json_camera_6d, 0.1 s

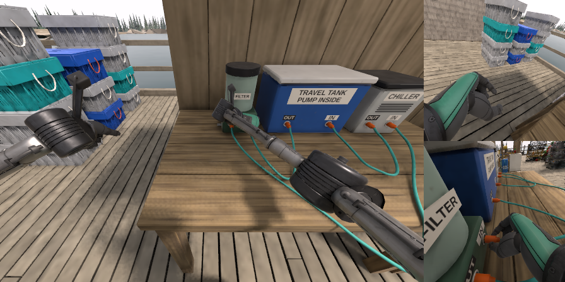R 168 -72 658, 14 18 97, 98 12 -17, 3, tips 12 36 124, 15 62 125, 6 45 62, -10 43 56, -22 41 51. L -317 -26 438, 14 7 99, 98 11 -14, 16, tips 15 -25 124, 16 -69 125, 6 -43 74, -10 -41 66, -21 -39 59. Base. Head 0 30. Camera 422, 0 -78 -63
{"right": {"position": [0.168, -0.072, 0.658], "rotation": [0.149, -0.976, 0.156, 0.978, 0.122, -0.167], "gripper": 0.003, "thumb": [0.012, 0.036, 0.124], "index": [0.015, 0.062, 0.125], "middle": [0.006, 0.045, 0.062], "ring": [-0.010, 0.043, 0.056], "little": [-0.022, 0.041, 0.051]}, "left": {"position": [-0.317, -0.026, 0.438], "rotation": [0.114, -0.992, 0.050, 0.984, 0.106, -0.145], "gripper": 0.016, "thumb": [0.015, -0.025, 0.124], "index": [0.016, -0.069, 0.125], "middle": [0.006, -0.043, 0.074], "ring": [-0.010, -0.041, 0.066], "little": [-0.021, -0.039, 0.059]}, "base": [0.000, 0.000, 0.000], "head": [0.000, 0.515]}

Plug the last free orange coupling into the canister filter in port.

{"right": {"position": [0.168, -0.073, 0.661], "rotation": [0.147, -0.977, 0.154, 0.979, 0.121, -0.164], "gripper": 0.000, "thumb": [0.024, 0.073, 0.104], "index": [0.023, 0.025, 0.105], "middle": [0.006, 0.045, 0.062], "ring": [-0.010, 0.043, 0.056], "little": [-0.021, 0.041, 0.051]}, "left": {"position": [-0.317, -0.026, 0.440], "rotation": [0.114, -0.992, 0.052, 0.984, 0.106, -0.145], "gripper": 0.016, "thumb": [0.015, -0.025, 0.124], "index": [0.015, -0.068, 0.125], "middle": [0.006, -0.043, 0.074], "ring": [-0.010, -0.041, 0.066], "little": [-0.021, -0.039, 0.059]}, "base": [0.000, 0.000, 0.000], "head": [0.000, 0.515]}
